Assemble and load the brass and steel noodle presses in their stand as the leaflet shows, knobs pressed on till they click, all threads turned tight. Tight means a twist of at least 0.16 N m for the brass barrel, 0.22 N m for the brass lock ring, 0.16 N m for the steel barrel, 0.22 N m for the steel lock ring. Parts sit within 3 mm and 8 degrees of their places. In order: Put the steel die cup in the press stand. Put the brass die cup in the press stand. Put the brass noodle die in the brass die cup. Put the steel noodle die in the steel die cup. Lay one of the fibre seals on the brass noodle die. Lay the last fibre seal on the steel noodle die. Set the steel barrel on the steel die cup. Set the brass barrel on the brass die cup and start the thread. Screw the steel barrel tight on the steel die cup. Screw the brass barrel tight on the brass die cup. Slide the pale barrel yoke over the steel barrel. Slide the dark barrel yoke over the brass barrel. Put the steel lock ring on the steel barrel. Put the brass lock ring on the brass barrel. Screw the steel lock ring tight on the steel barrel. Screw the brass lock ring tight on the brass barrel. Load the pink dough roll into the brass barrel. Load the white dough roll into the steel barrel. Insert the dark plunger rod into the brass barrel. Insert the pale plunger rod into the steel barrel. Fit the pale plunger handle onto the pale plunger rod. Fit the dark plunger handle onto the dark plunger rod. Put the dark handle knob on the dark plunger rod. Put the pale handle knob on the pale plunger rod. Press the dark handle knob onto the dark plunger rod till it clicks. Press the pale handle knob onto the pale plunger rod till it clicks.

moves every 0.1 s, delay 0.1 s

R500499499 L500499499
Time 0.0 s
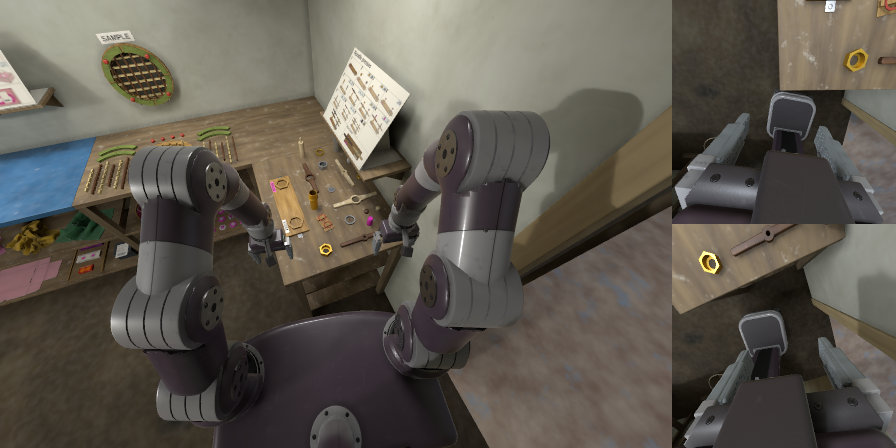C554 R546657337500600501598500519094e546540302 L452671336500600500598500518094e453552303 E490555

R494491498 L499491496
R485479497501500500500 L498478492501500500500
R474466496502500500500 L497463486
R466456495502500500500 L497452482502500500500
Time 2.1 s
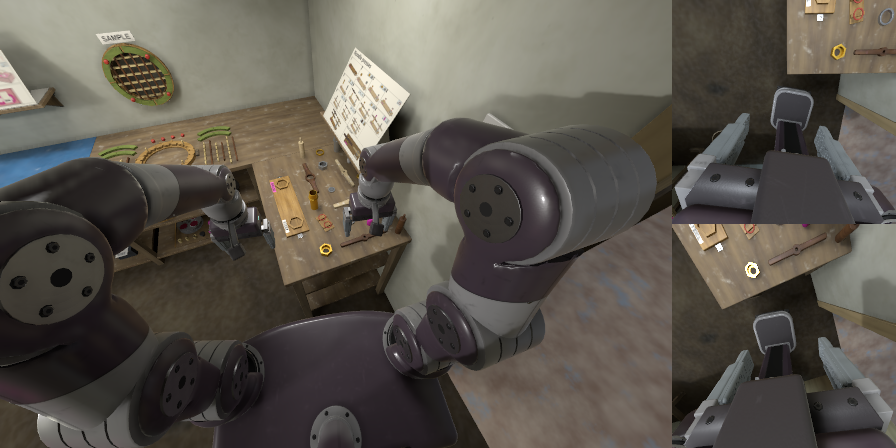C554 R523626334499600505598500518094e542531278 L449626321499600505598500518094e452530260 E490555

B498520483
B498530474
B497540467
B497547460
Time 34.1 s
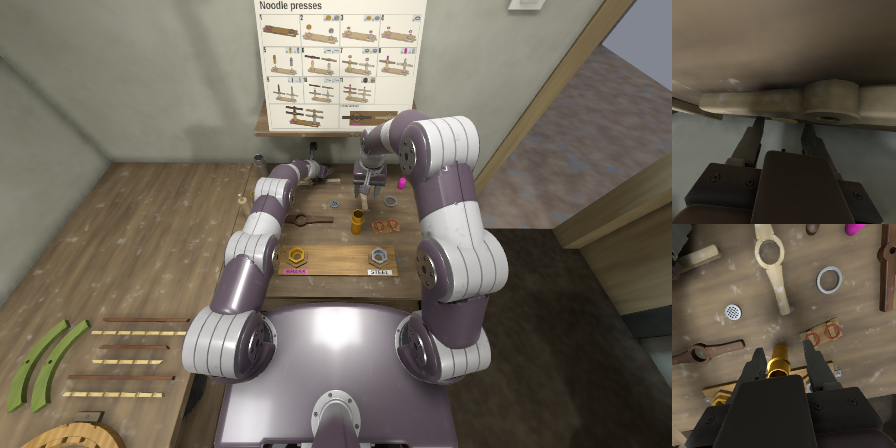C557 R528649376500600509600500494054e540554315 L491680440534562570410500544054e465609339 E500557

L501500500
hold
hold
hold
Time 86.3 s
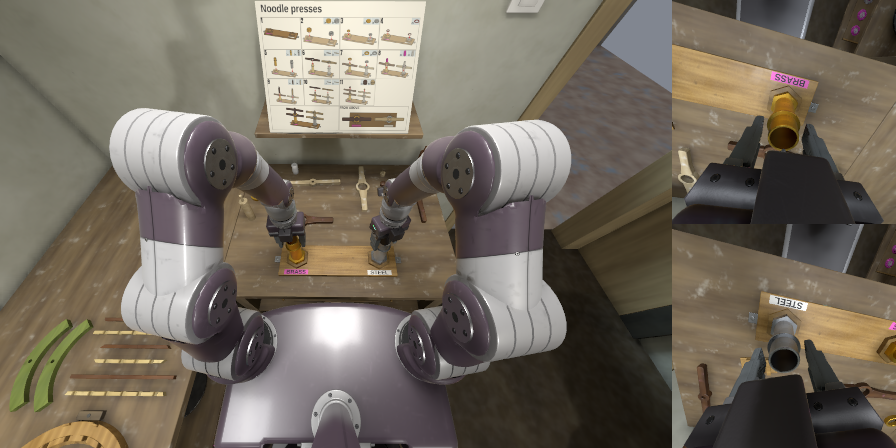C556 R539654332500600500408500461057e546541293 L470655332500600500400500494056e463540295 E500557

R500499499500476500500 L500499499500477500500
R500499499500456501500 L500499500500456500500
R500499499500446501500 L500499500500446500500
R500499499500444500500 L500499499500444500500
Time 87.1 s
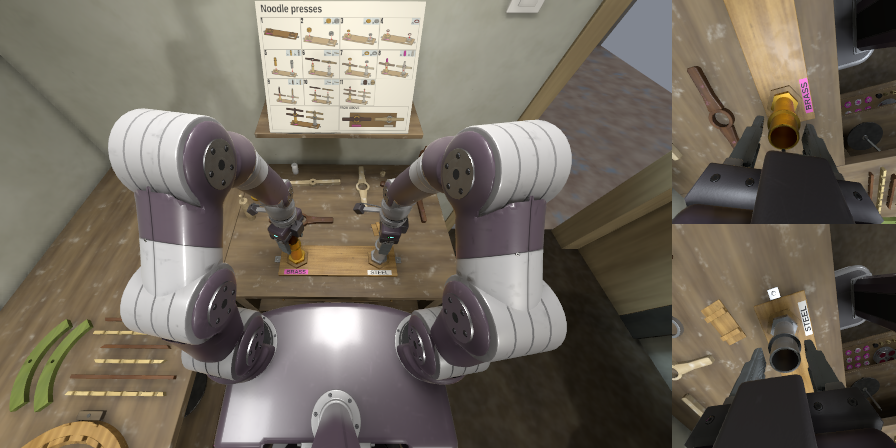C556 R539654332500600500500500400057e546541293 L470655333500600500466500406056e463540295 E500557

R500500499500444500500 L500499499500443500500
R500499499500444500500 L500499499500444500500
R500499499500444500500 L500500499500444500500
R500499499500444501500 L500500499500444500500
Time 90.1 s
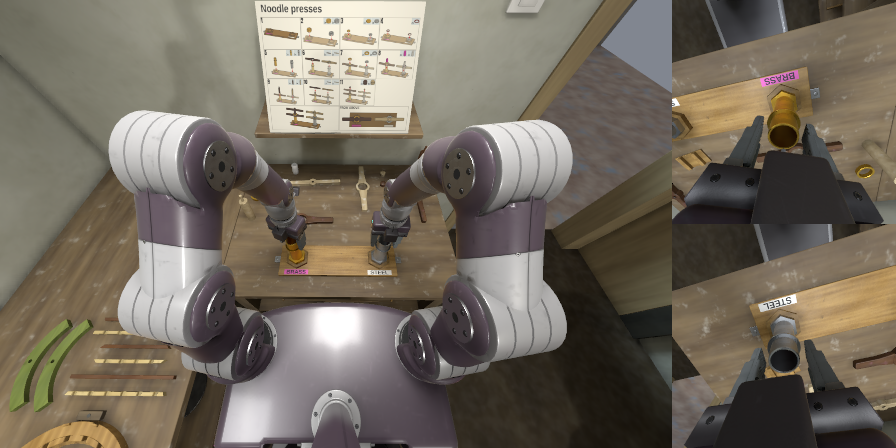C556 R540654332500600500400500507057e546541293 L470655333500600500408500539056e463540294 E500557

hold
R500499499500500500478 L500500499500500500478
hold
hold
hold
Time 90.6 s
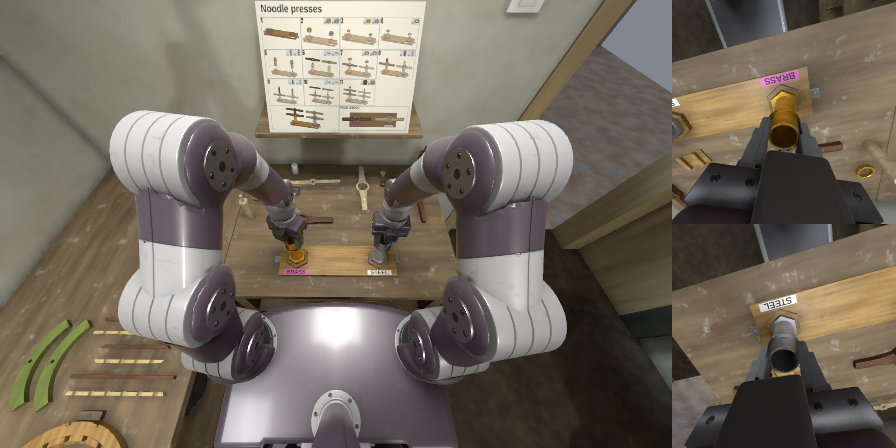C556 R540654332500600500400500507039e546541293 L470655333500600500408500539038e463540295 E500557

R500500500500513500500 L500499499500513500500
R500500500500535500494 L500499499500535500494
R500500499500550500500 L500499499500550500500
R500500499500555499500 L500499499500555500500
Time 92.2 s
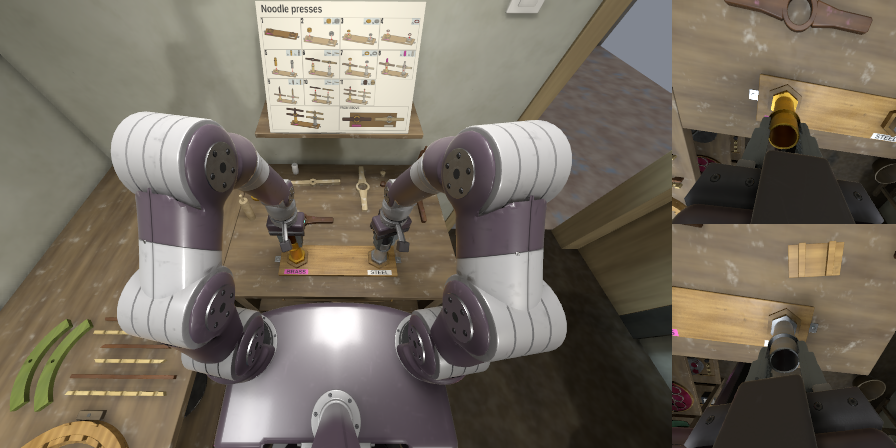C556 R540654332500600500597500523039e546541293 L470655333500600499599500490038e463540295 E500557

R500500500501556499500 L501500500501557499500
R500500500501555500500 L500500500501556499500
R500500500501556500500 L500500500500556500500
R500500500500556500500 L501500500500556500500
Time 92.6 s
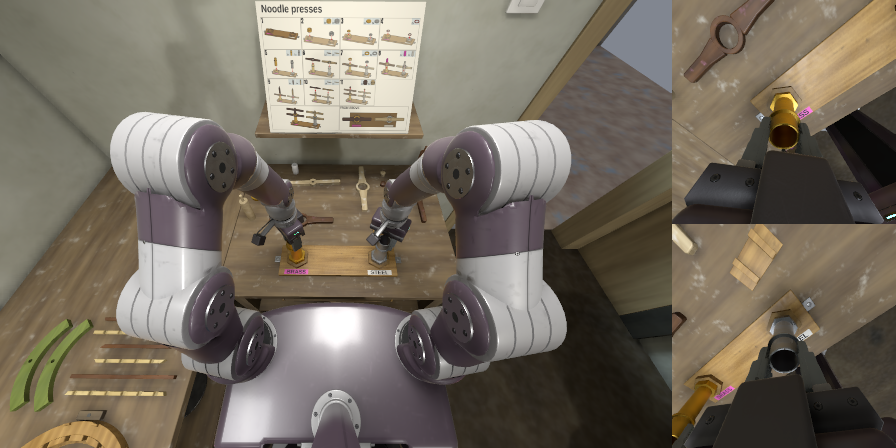C556 R540654332500600500588500452039e546541294 L470655333500600500567500425038e463540295 E500557

R500500500500556500500 L501500499501556500500
R501500500500556499500 L500500499501555500500
R500500499501556499500 L500500500501556500500
R500500499501556499500 L500500500501557500500
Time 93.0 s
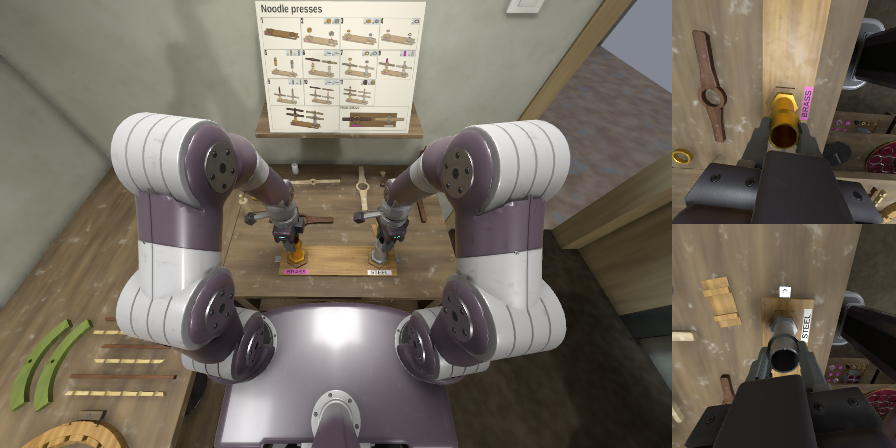C556 R540654332500600500512500401039e546541294 L470655333500600499480499402038e463540295 E500557

R500500499500555500500 L501500500501556500500
R501500500500556500500 L501500500501556500500
R500500500500555500500 L500500500501555499500
R500500499500553500500 L500500500501553499500
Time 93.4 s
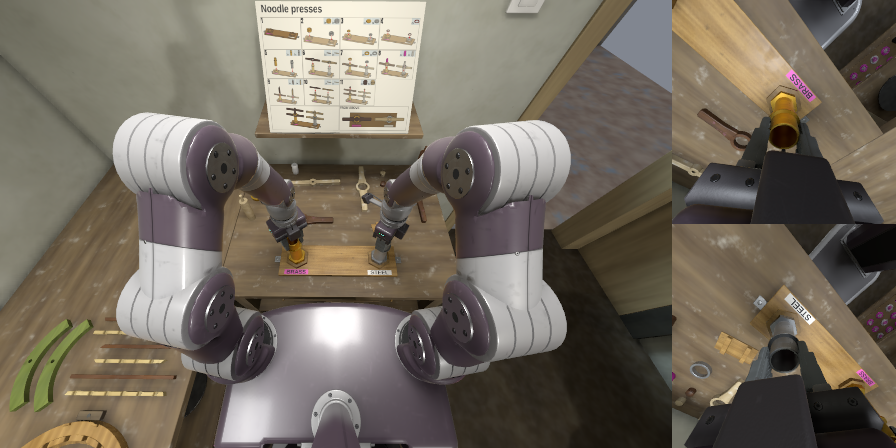C556 R540655332500600500435500424039e546541293 L470655333499600499413499450038e463540295 E500557

R500500499500541500500 L501499499501540500500
R500500499500520500500 L501499499501519500500
hold
hold
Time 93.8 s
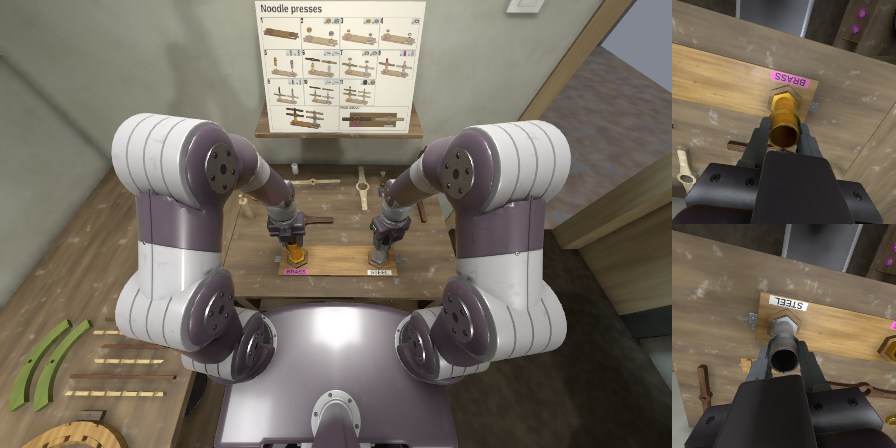C556 R540655332500600500407500462039e546541293 L470655333499600500400499495038e463540294 E500557

hold
R500500499500500500518 L501499499500500500518
hold
hold
hold
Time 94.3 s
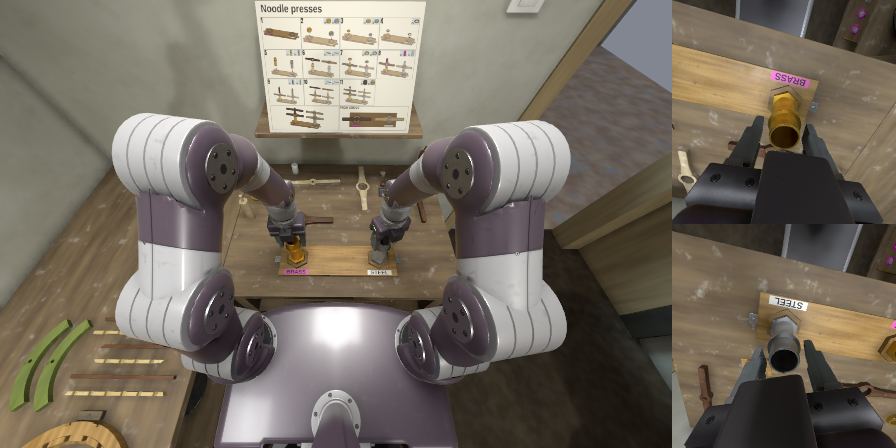C556 R540655332500600500407500463057e546541293 L470655333499600500400499495056e463540294 E500557

R500499499500487500500 L499500499500487499500
R500499499500465500500 L499500499500465500500
R500499499500449500500 L500499499500450500500
R500499499500444501500 L501499499500445500500
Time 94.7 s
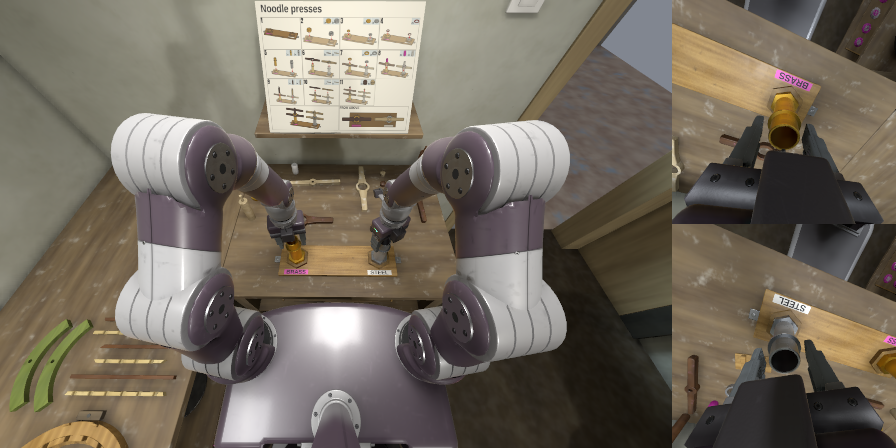C556 R540655332500600500419500442057e546541293 L470655333500600500404500471056e463540294 E500557

R500499499500444501500 L500499499500443500500
R500499500500444500500 L500499499500443500500
R500499499500444500500 L500499499500444500500
R500499499500443501500 L500500499500444500500
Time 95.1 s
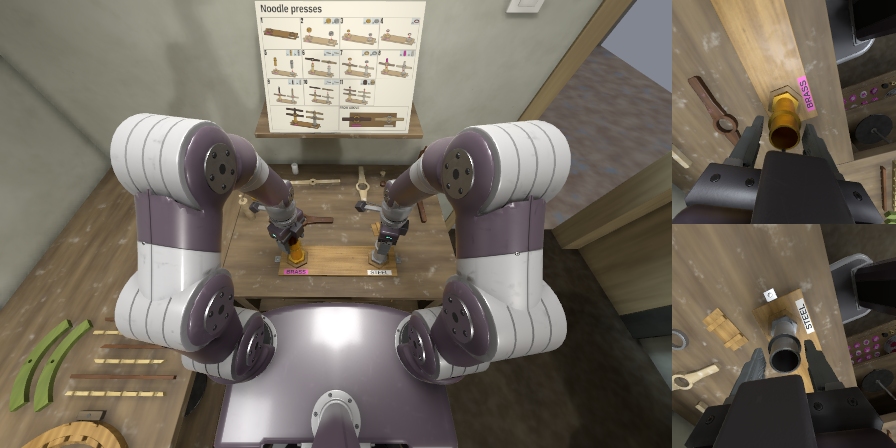C556 R540655332500600500478500403057e546541293 L470655333500600500447500415056e463540294 E500557

R500499499500444501500 L500500499500444500500
R500500499500444500500 L500499499499444500500
R500500499500444500500 L500499499499444500500
R500499499499444500500 L500499499500444500500
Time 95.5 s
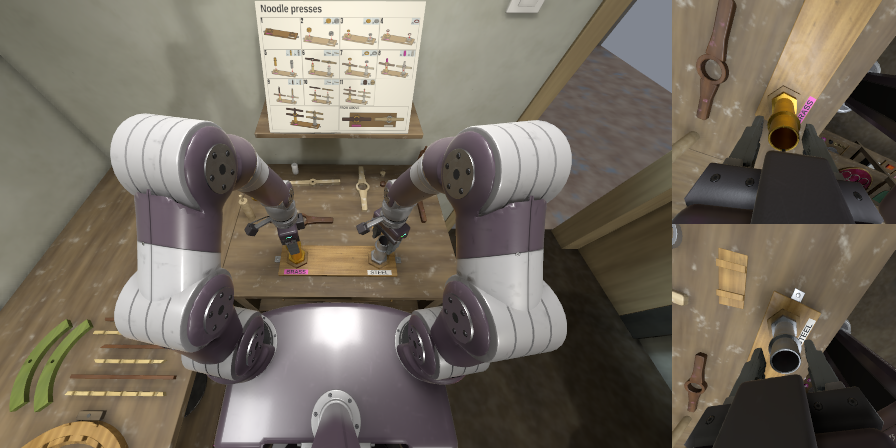C556 R540655332500600500566500425057e546541293 L470655333500600500538500407056e463540294 E500557

R500499499499443500500 L500499499500443500500
R500499499500443500500 L500499499500443500500
R500499499500444501500 L500500499500444500500
R500499499500444501500 L500500499500444500500
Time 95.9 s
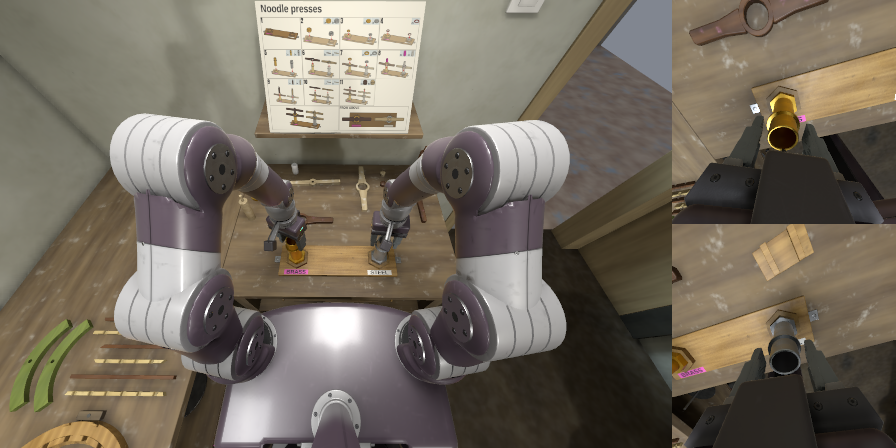C556 R540655332500600500600500499057e546541293 L470655333500600500594500466056e463540294 E500557

R500500499500444500500 L500499499500444500500
R500500499500444500500 L500499499500443500500
R500499499500444500500 L500499499500443500500
R500499499500443500500 L500499499500444500500
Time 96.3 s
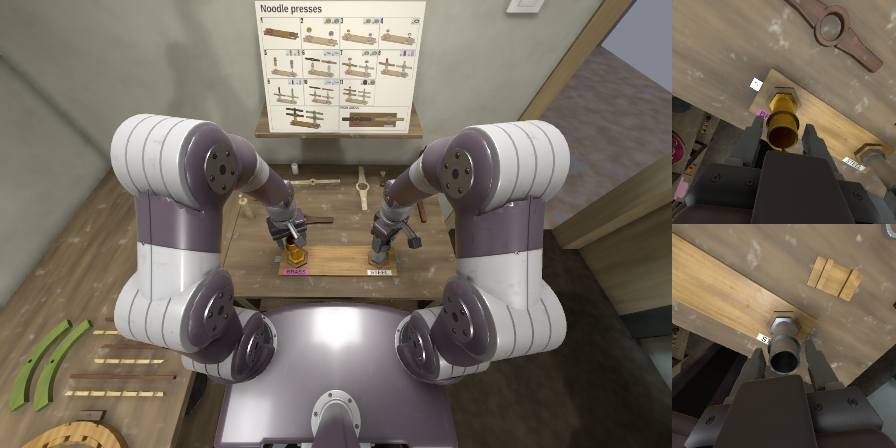C556 R539655332500600500568500573057e546541293 L470655333500600500588500547056e463540294 E500557

R500499499500443500500 L500499499500444500500
R500499499500444501500 L500499499500444500500
R500499499500445501500 L500499499500444500500
R500499499500444500500 L500500499500444500500
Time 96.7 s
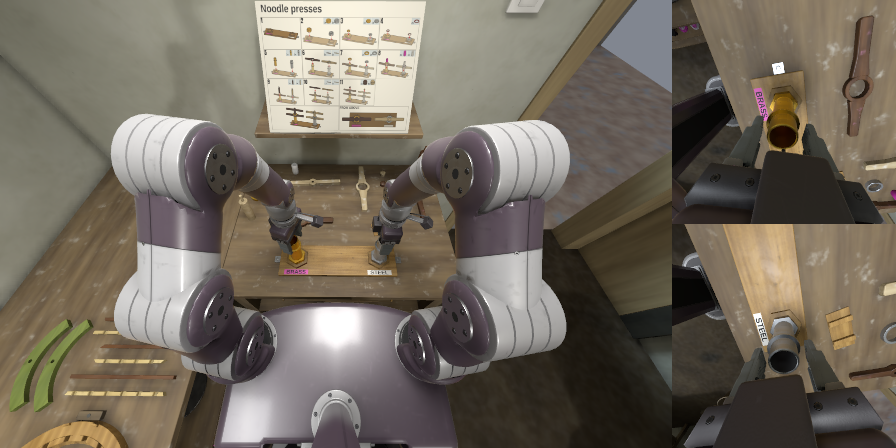C556 R540655332500600500491500600057e546541293 L470655333500600500524500597056e463541294 E500557

R500499499500443500500 L500500499500444500500
R500499500500443501500 L500499500500443500500
R500500500500445501500 L500499500501445500500
R500500499500447500500 L500499499501447500500
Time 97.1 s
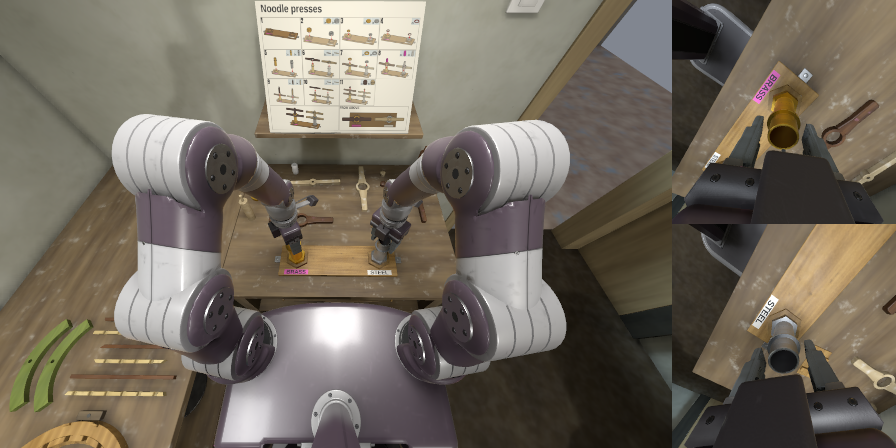C556 R540655332500600500420500560057e546541294 L470655333500600499444501583056e463541294 E500557

R500499499500459500500 L500499498500460500500
R500499499500481500500 L500499499500481500500
R500499499501495501500 L500499499500495500500
hold
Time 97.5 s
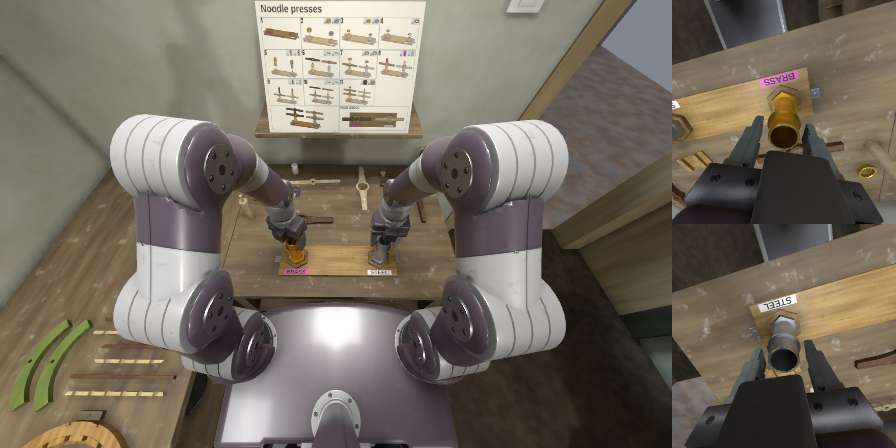C556 R540655332500600499400501507057e546541294 L470655333500600500408500539056e463541294 E500557

hold
hold
R500499499500500499478 L500500500500500500478
hold
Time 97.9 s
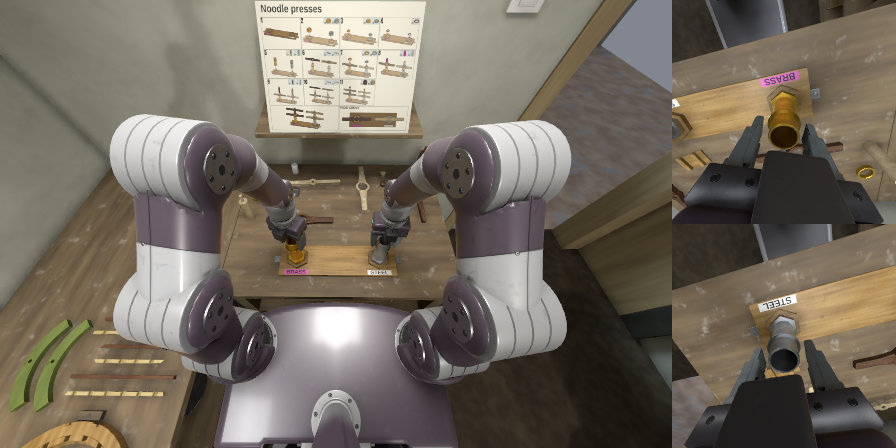C556 R539655332500600500400500506057e546541293 L470655333500600500408500539056e463541294 E500557

R500500499500500500500 L500499499
hold
R500500499500513500500 L500499499500513500500
R500500499500535500495 L500499499500535500494
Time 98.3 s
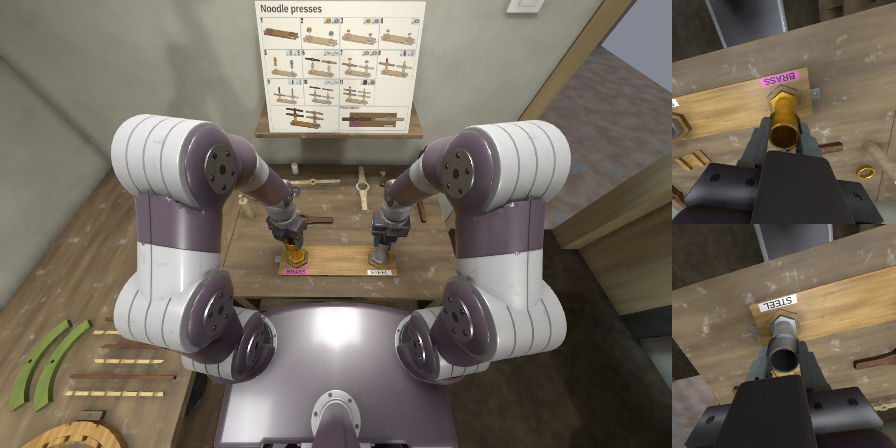C556 R540655332500600500400500506038e546541293 L470655333500600500408500539038e463541294 E500557

R500500499500551500500 L500499499500550500500
R500500499500555499500 L500499499500555500500
R499500499500556499500 L500499499500556500500e500498502
R499500499500557499500 L500499499500557500500
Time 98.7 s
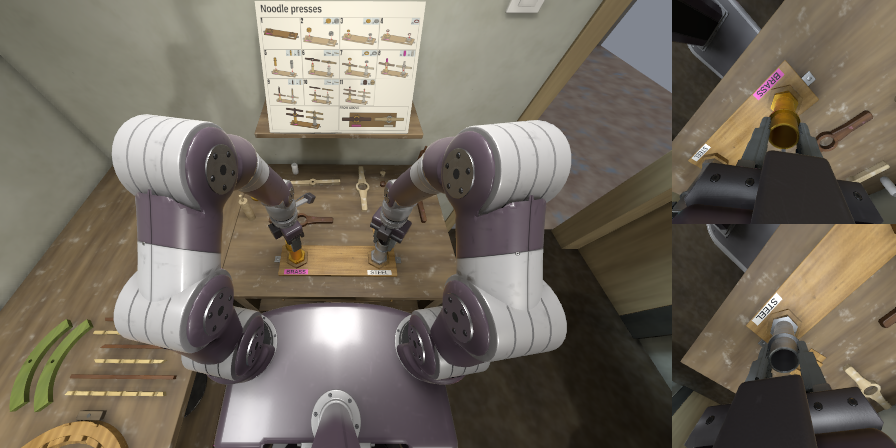C556 R540655332500600500424500565038e546541293 L470656333500600500450500586038e463541294 E500557

R500500500500556500500 L499499500500556500500
R500500500500555500500 L499499500500555500500
R499500500500556500500 L500499500501556500500
R499500500500556500500 L500499500501556500500
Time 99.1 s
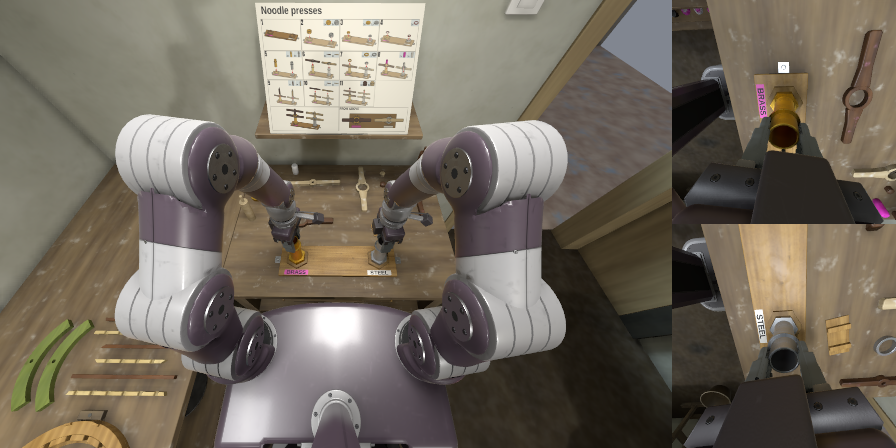C556 R540655332500600500498500600038e546541294 L470656333500600499531501595038e463541295 E500557

R499500500500557500500 L500499501501557500500
R500500500500556500500 L500499501500556500500
R500500500500556500500 L500499501500556500500
R500500500500557500500 L500499501501557499500
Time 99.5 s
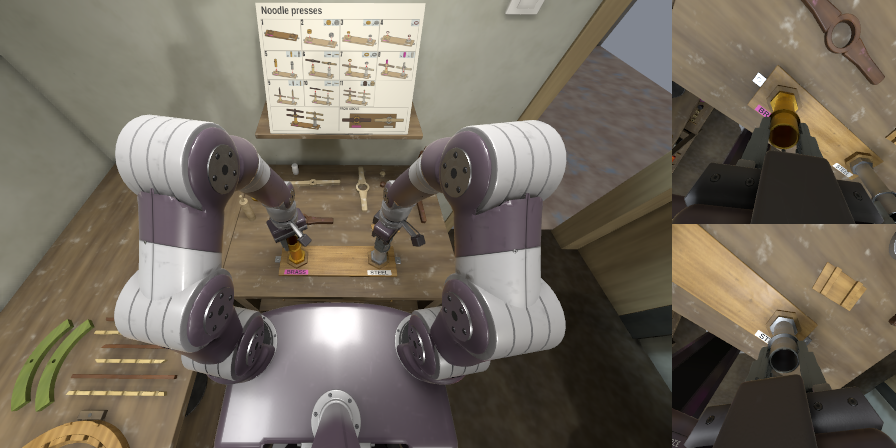C556 R540655332500600500573500569038e546542294 L470656332500600499591501541038e463541295 E500557

R500500500500556499500 L500499501501556499500
R500500500501556499500 L501500501501555500500
R500500500501556500500 L501500500501556500500
R500500499501556500500 L501500500501557499500
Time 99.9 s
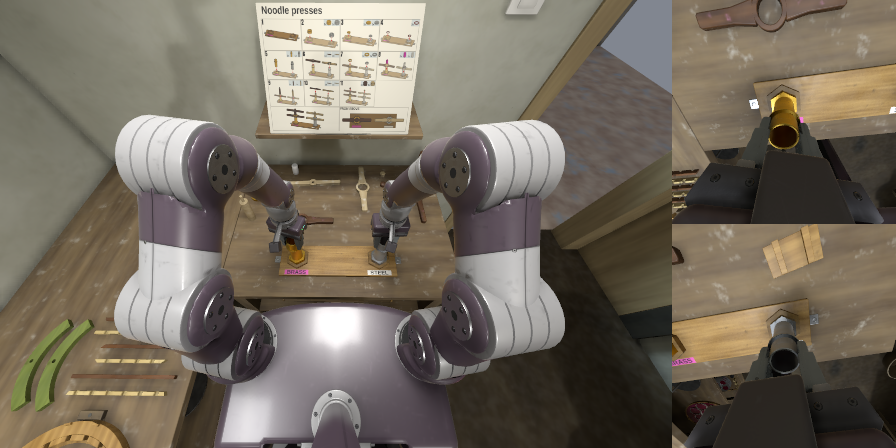C556 R540656332501600500600499492038e546542294 L470656333500600499592500460038e464541295 E500557

R500500500500556500500 L501500500500557499500
R500500500500556500500 L501500500500556500500
R500500500501557500500 L501500500501556500500
R500500499501557500500 L501500500501556500500
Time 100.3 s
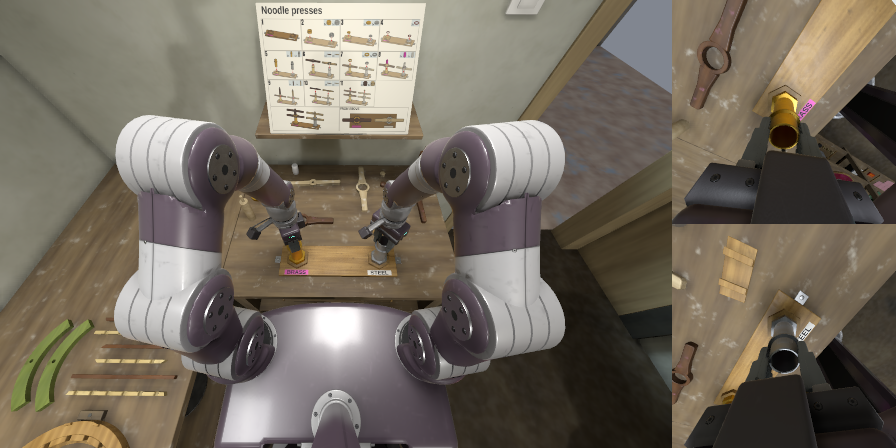C556 R540656332500600499561499421038e546542294 L470656333500600499531499405038e463541295 E500557

R500500500501556500500 L500500500501556500500
R500500500500556500500 L500500500501556499500
R500500500500556500500 L500500500501556499500
R500500500500556500500 L501499500501556500500
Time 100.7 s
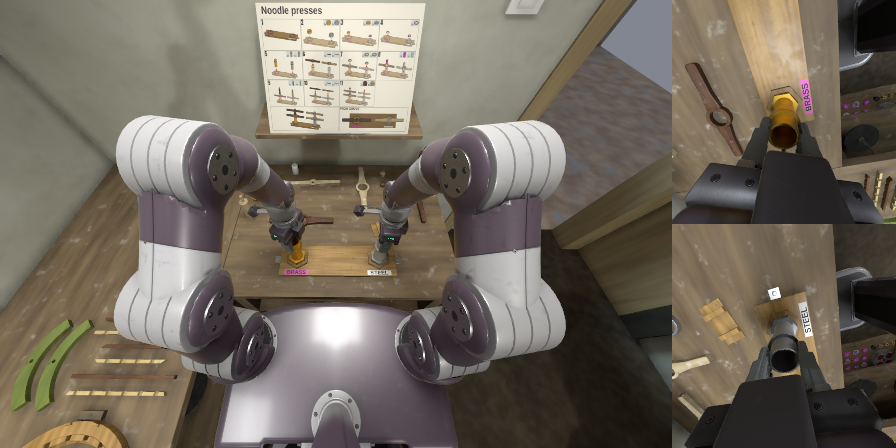C556 R540656332500600500481500402038e546542294 L470656333500600499450500413038e463541295 E500557

R500500499501556500500 L501499500501556500500
R500500499501554499500 L501500500501553500500
R500500500500542499500 L500500500501540499500
R500500500500520500500 L500499499501519499500
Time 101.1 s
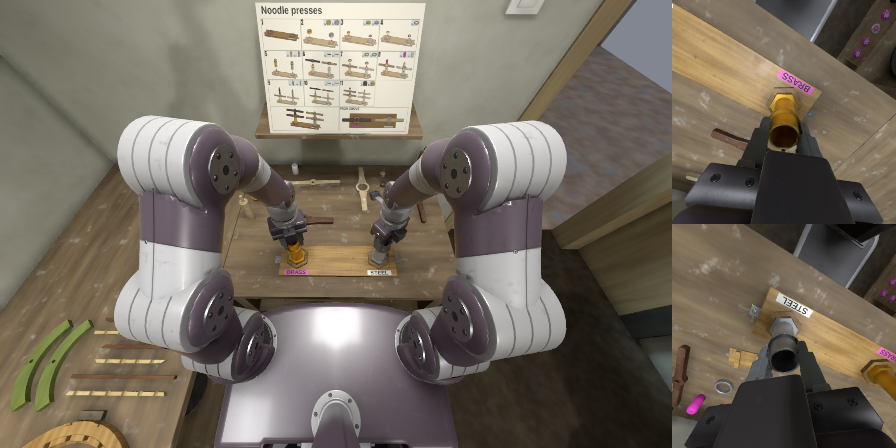C556 R540656332500600500415500447038e546542294 L470657333499600499403499477038e464542295 E500557

R500500500500505500500
hold
hold
R500500499501500500519 L501499500500500500518
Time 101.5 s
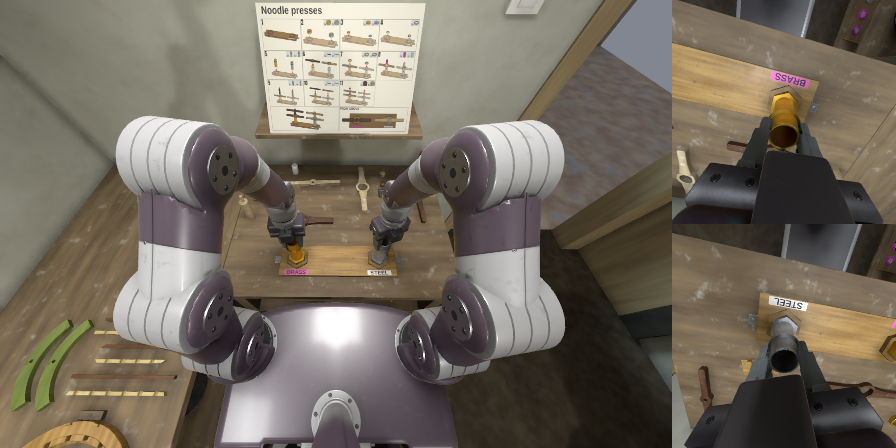C556 R540656332500600499407500464038e546542295 L470657333500600500400500494038e463541295 E500557

hold
hold
hold
R500499499500487500500 L499500498500488500500
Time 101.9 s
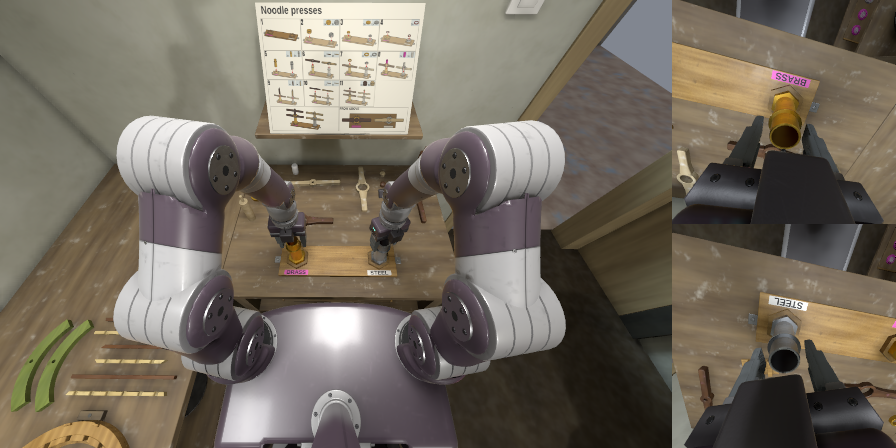C556 R539656332500600500407500464057e546542294 L470656333500600500400500494056e463541295 E500557

R500499499500465500500 L499500498500465500500
R500499499500449501500 L500499499500449500500
R500499499500444501500 L500499499500444500500
R500499499500444500500 L500499499500444500500
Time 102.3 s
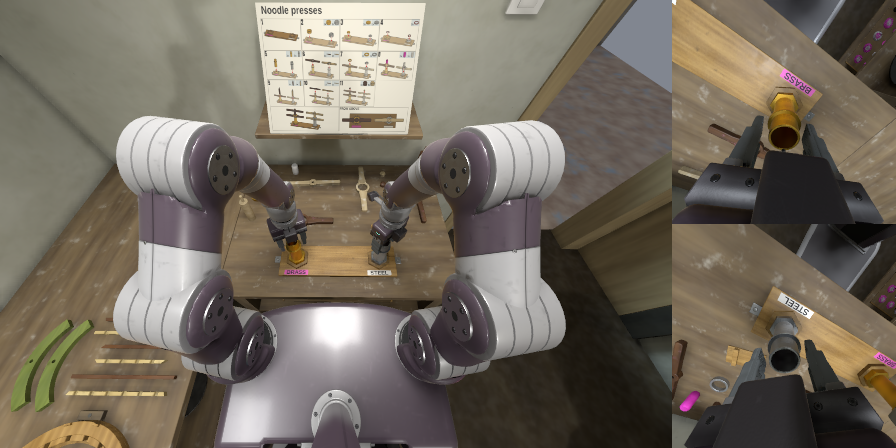C556 R540656332500600500432500427057e546542294 L470657333500600500412500452056e463541295 E500557

R500499499500444500500 L500499499500444500500
R500499499500444501500 L500499499500444500500
R500499500500444501500 L500499499500444500500
R500500499500444500500 L500499499500444500500
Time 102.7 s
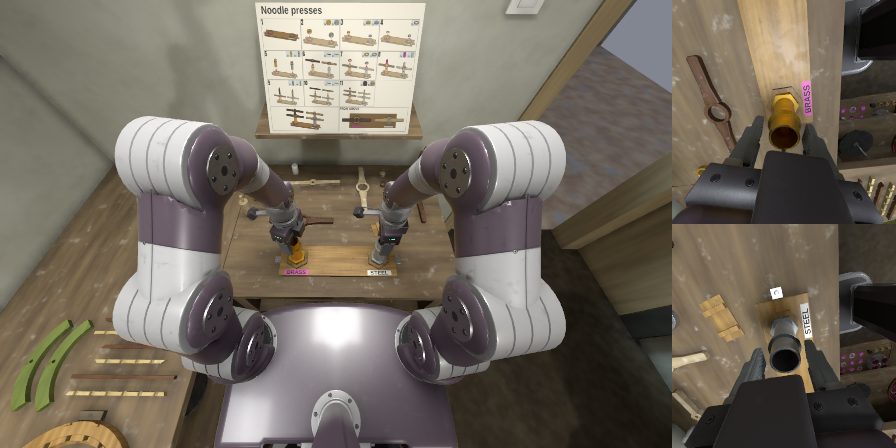C556 R540656332500600500508500400057e546542294 L470657333500600500477500403056e463541295 E500557

R500500499500444500500 L500500499500444500500
R500499499499444500500 L500500499500444500500
R500499499499444500500 L500499499500444500500
R500499499500450500500 L500499500500451500500
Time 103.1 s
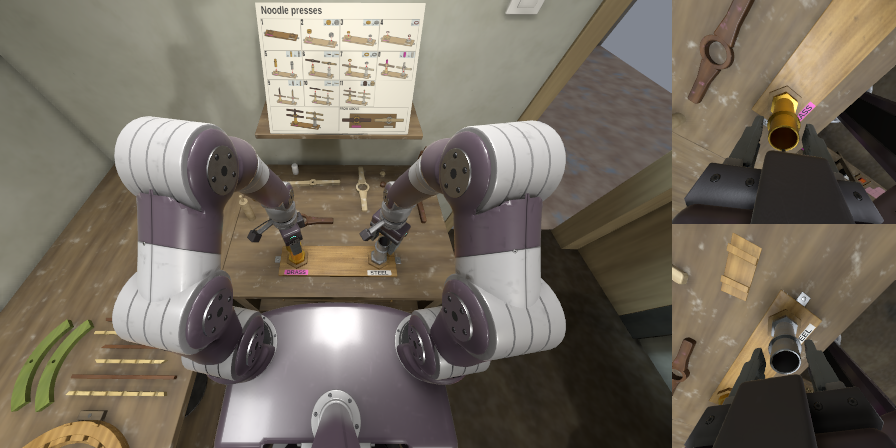C556 R540656332500600500579500439057e546542294 L470657333500600500557500418056e463541294 E500557

R500499499500463501500 L501499500499464500500
R500499499500477501500 L501499499499477500500
R500500499500491500500 L500499499500490500500
hold
